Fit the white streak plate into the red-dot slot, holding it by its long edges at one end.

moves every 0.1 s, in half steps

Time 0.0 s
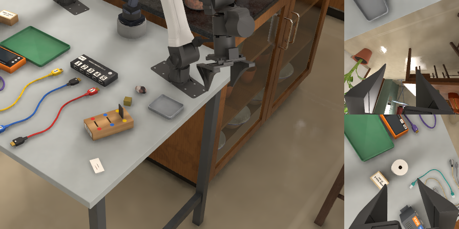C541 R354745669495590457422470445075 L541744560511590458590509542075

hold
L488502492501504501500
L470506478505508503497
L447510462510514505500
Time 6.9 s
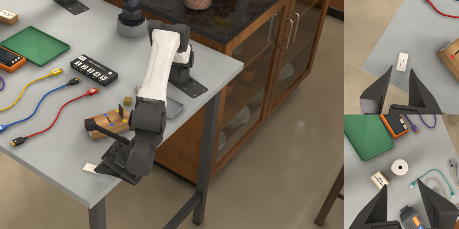C541 R354745669495590457422470445075 L465768504450585516526497597044

hold
hold
hold
L499510501501504501500
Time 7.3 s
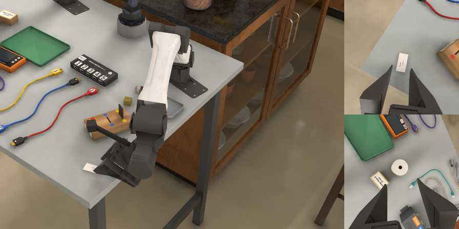C541 R354745669495590457422470445075 L465768504448584517525497597044

L497516500504506502497
L499518499
L499518499
L497514500
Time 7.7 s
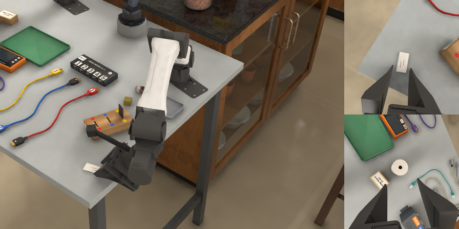C541 R354745669495590457422470446075 L465772504449584519527495596041

L499512501
hold
hold
L501506501500502497500
L501506501500502497460
